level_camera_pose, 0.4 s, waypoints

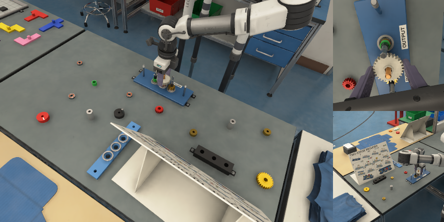R 42 606 642, 0 100 0, 46 0 89, 56. Base. Camera 662, 7 79 61, 100 -9 0
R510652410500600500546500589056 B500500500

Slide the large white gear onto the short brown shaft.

R510654410500600500546500589046
